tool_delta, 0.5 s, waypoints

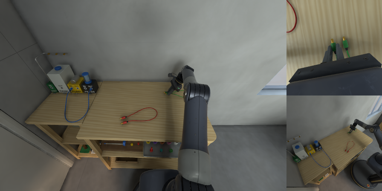R 210 619 676, -44 90 -2, -4 0 100, 14. Base. Camera 658, 0 69 72, 100 0 0

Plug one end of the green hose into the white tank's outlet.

R521499459500500500486 B500500500
